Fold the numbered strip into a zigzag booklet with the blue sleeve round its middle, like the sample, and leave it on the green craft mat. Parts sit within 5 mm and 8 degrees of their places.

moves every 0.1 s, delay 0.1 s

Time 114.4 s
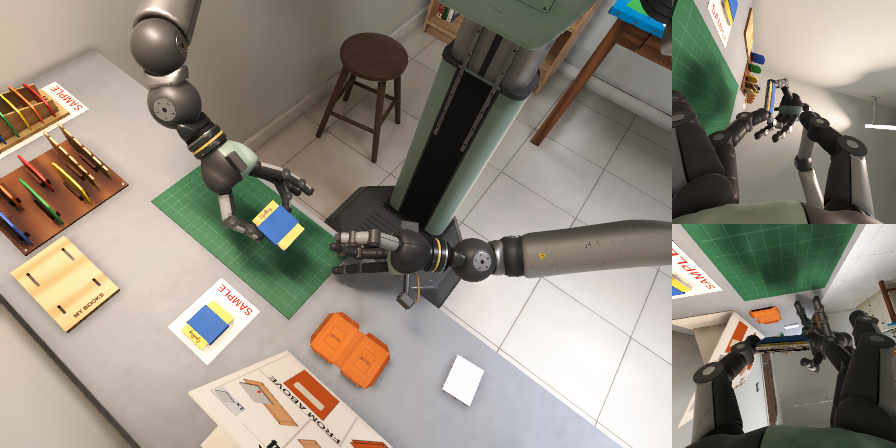C558 R491658347563565458563488577053t500463645i523579645m500534647r477577645e460586447 L524651333400492505507403479036t500528645i523398629m500474647r477397629e647602319

R502544499 L517497496
R501532500 L508498499
R501522501
R500512501500501501500
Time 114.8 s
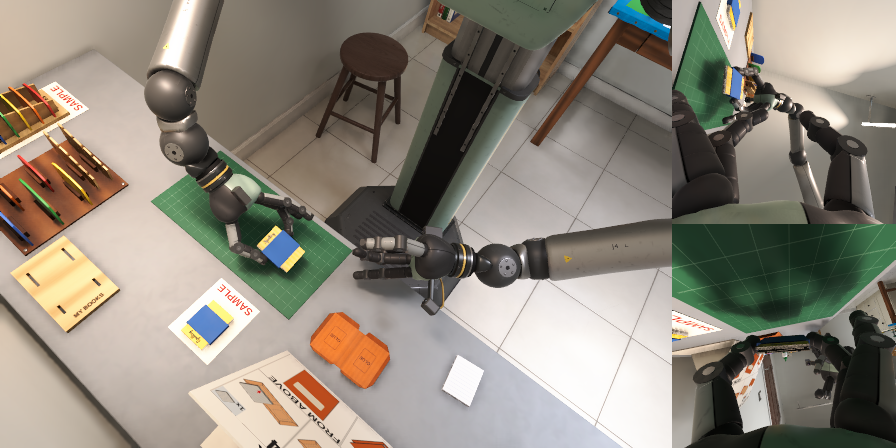C558 R492675346564565459562486577053t500463645i523579645m500534647r477577645e464593442 L531651332400491505507403478036t500528645i523398629m500474647r477397629e651600320

R500509502
R500506502
R500504501
R500502501
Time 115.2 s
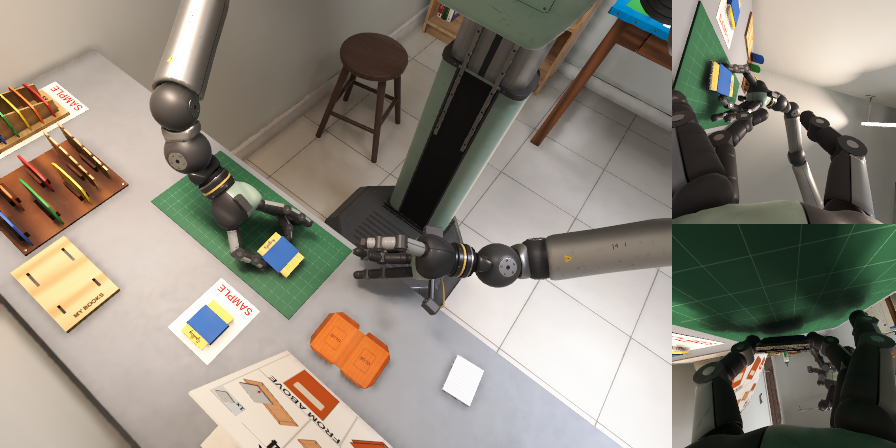C558 R491679346564565459563486576053t500463645i523579645m500534647r477577645e465594441 L531650332401491505507403478036t500528645i523398629m500474647r477397629e651600320

R501500501
hold
hold
hold
